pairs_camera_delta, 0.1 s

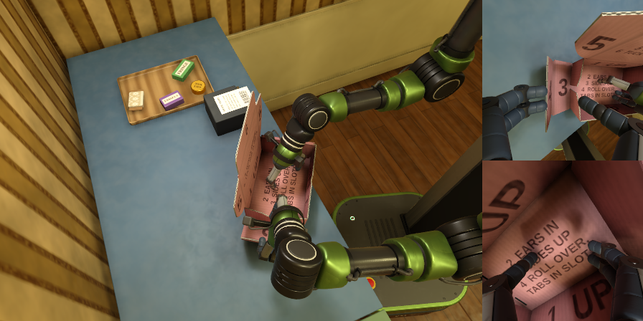R 126 41 1026, 3 51 86, 72 -61 33, 76, tips 0 -47 145, 12 46 146, -12 46 146. L 64 158 809, -19 22 96, 24 -93 26, 41, tips 0 30 130, 12 -28 130, -12 -28 131. Base. Camera 921, -3 -52 -86

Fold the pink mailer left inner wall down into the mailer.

R: position x=+1 y=+4 z=+9 rotation rx=-0.3 ry=-0.2 rz=-0.1 grip=-15 thumb thumb_x=+0 thumb_y=+2 thumb_z=+0 index index_x=+0 index_y=-6 index_z=+1 middle middle_x=+0 middle_y=-2 middle_z=+1 | L: position x=-17 y=+42 z=-4 rotation rx=-0.9 ry=-4.0 rz=-0.5 grip=+3 thumb thumb_x=+0 thumb_y=+1 thumb_z=+0 index index_x=+0 index_y=-2 index_z=+0 middle middle_x=+0 middle_y=-2 middle_z=+0 | base forward=+0 left=+0 turn_left=+0.0
